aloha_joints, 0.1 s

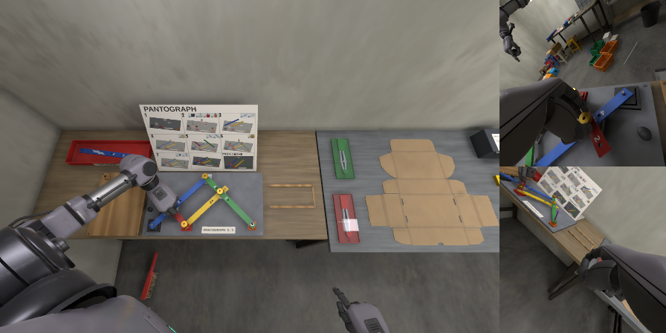R joints -38 27 131 41 -57 -34, 251 -269 166, 0 0 -100, 70 71 0, 0, tips 33 78 95, 26 110 121, 5 40 64, -11 37 59, -27 36 54. L joints -24 38 93 74 -80 -115, 189 398 49, 2 0 -100, 28 96 0, 17, tips 15 -31 124, 22 -64 125, 5 -62 125, -12 -43 56, -28 -40 51. Torso joints 623. Base. Head 35 68. Camera 207 33 939, 31 22 -93, 57 -82 0
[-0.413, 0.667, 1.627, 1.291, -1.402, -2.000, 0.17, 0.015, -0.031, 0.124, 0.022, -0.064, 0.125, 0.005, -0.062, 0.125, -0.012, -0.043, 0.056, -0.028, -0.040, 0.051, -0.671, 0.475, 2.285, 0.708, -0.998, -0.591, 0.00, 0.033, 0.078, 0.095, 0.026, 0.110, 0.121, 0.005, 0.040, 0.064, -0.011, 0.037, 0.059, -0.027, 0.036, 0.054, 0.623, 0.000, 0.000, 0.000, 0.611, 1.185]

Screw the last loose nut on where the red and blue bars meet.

[-0.275, 0.514, 1.585, 0.966, -1.774, -2.378, 0.02, 0.017, -0.059, 0.112, 0.021, -0.052, 0.121, 0.005, -0.048, 0.119, -0.012, -0.043, 0.056, -0.027, -0.039, 0.052, -0.672, 0.478, 2.285, 0.711, -0.995, -0.590, 0.00, 0.033, 0.078, 0.094, 0.026, 0.110, 0.121, 0.005, 0.040, 0.065, -0.011, 0.037, 0.059, -0.027, 0.036, 0.054, 0.623, 0.000, 0.000, 0.001, 0.611, 1.186]
